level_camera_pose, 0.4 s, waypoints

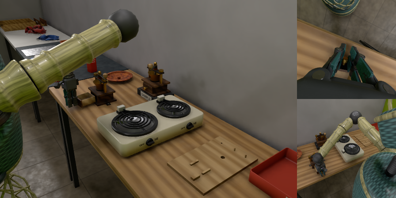R -418 630 1248, 0 100 1, -64 -1 77, 16. Base. Camera 667, 0 44 90, 100 1 0
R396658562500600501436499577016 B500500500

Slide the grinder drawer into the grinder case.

R398658563500600501436499577000
